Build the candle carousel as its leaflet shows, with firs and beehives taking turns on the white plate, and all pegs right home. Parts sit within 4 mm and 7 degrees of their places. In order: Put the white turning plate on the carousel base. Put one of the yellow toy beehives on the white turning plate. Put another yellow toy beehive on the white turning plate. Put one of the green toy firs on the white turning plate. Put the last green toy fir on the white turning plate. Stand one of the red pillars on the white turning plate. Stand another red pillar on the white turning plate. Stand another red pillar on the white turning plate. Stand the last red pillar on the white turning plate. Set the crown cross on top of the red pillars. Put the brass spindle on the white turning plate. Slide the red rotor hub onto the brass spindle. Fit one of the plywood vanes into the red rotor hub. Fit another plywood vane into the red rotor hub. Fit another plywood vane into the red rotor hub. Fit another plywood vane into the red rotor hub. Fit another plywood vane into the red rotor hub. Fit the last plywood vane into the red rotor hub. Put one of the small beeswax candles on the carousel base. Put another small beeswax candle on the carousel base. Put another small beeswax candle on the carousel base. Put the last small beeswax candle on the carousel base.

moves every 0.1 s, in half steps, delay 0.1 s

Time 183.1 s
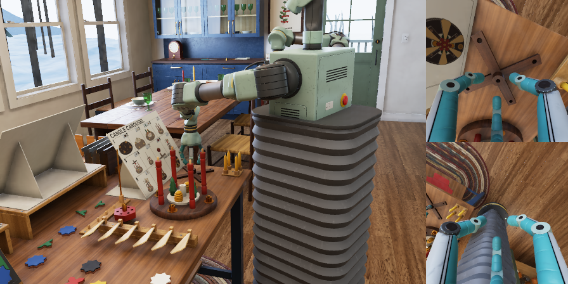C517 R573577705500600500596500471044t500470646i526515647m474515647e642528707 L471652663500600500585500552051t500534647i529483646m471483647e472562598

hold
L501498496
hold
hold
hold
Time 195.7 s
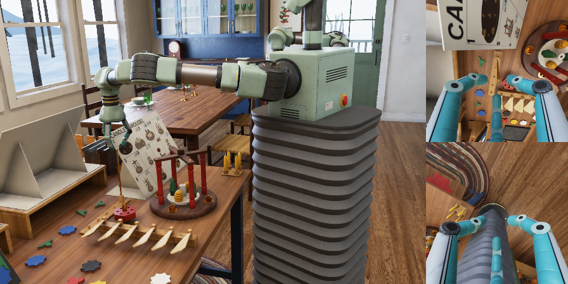C517 R572577705500600500596500471044t500470646i526515647m474515647e642528707 L406604592500600500593500536040t500528647i524486646m476486647e451531539

L507538499t500495500i496502500m504503500
L506544497t500495500i496502500m504502500
L503540497t500495500i496502500m504502500
L503532497t500495500i496502500m504502500
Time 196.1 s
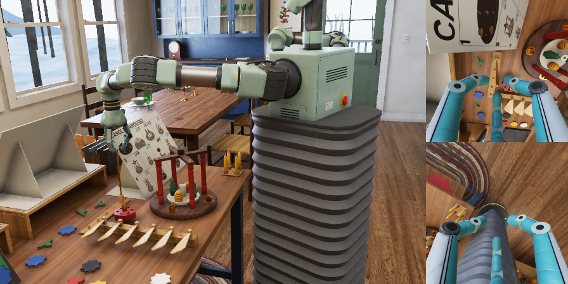C517 R572577705500600500596500471044t500470646i526515647m474515647e642528707 L406609592500600500593500536029t500522647i520488646m480489647e450533539

L501518499t500495500i496502500m505503500
L503508500t500495500i496502500m505503500
Lt500495500i496503500m505503500
Lt500495500i496503500m505503500
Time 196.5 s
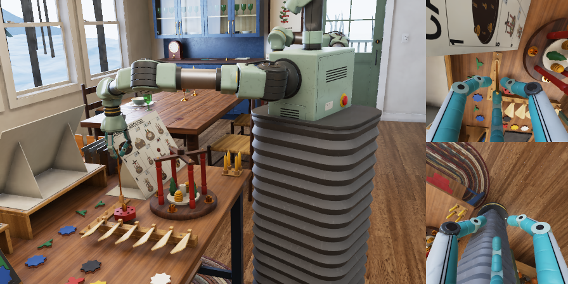C517 R572577705500600500596500471044t500470646i526515647m474515647e642528707 L406614592500600500593500536018t500515647i516490646m485492647e450536539

Lt500495500i496503500m505503500
Lt500495500i496502500m505503500
Lt500495500i496502500m505503500
Lt500495500i496502500m505503500
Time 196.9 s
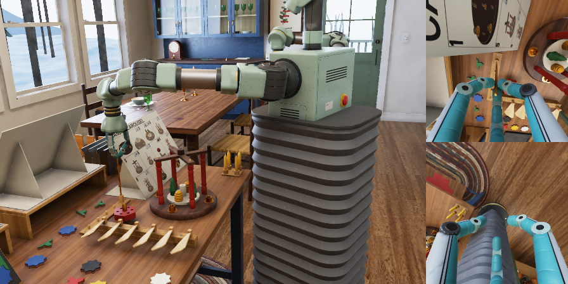C517 R572577705500600500596500471044t500470646i526515647m474515647e642528707 L406614593500600500593500536006t500509647i511494647m491495647e450536539

Lt500498499i498501499m503502498
Lt500495496i492505495m508505494
Lt500491494i487508492m513507491
Lt500490494i486508491m514507491
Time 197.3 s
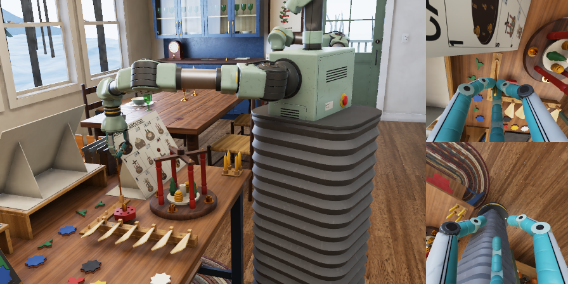C517 R572577705500600500596500471044t500470646i526515647m474515647e642528707 L406614593500600500593500536002t500507647i510494647m493496647e450536539

L503488497
L503474497
L503456497
L503438497
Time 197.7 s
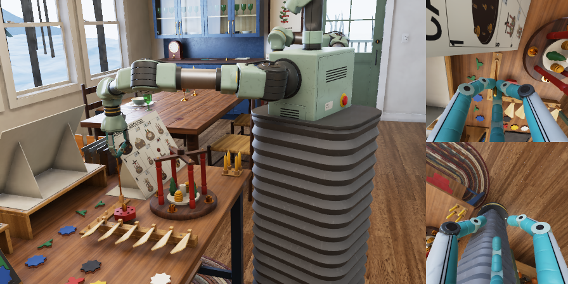C517 R572577705500600500596500471044t500470646i526515647m474515647e642528707 L406613592500600500593500536000t500506646i509495646m493497646e450535539

L511424497
L524412496
L548406495501504499500
L574406493501506499500
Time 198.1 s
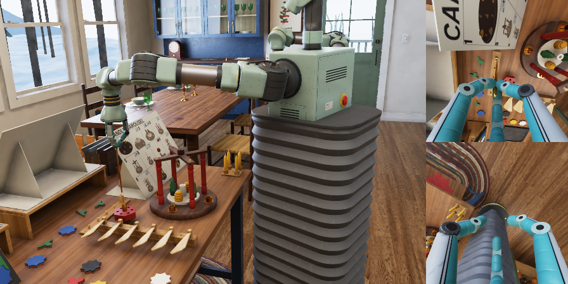C517 R572577705500600500596500471044t500470646i526515647m474515647e642528707 L407603592500600500593500536000t500506646i509495646m493497646e451529537

L595410492501508499500
L606414492501508499500
L611414491501508499500e521450455
L611414491501510499500
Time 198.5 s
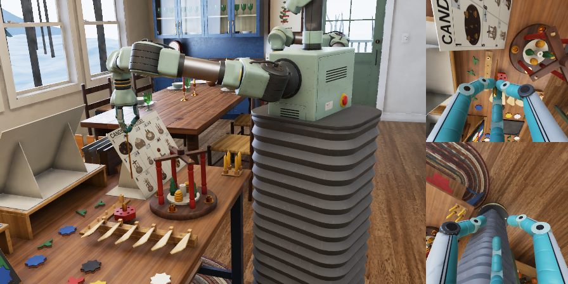C517 R572577705500600500596500471044t500470646i526515647m474515647e642528707 L420588591500600501595500532000t500506646i509495646m493497646e453521528

L611414491500510497500
L611414491500510497500
L611414491500508497500
L611414491500508497500
